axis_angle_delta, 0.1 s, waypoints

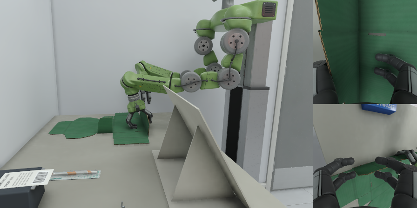R 428 -194 83, -8 48 -87, 5 87 48, 43, tips 18 -29 130, 18 30 131, -18 30 130, -18 -29 130. L 487 54 7, -25 0 -97, 97 1 -25, 43, tips 18 29 130, 18 -30 131, -18 -30 131, -18 29 130. Base. Camera 605 1213 364, -16 -97 -20, -99 16 1

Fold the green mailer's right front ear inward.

right position: -0.8 0.0 -0.2; rotation: -0.31 0.94 0.13 1.1; gripper: 4.2; thumb: 0.0 0.1 0.1; index: 0.0 0.0 0.0; middle: 0.0 0.0 0.0; ring: 0.0 0.0 0.0
left position: -0.4 0.1 -1.8; rotation: 0.02 0.99 -0.15 3.4; gripper: 4.3; thumb: -0.1 0.7 0.3; index: 0.0 0.6 -0.2; middle: 0.0 0.7 -0.2; ring: 0.0 0.4 0.4
base: -0.1 0.0 0.0
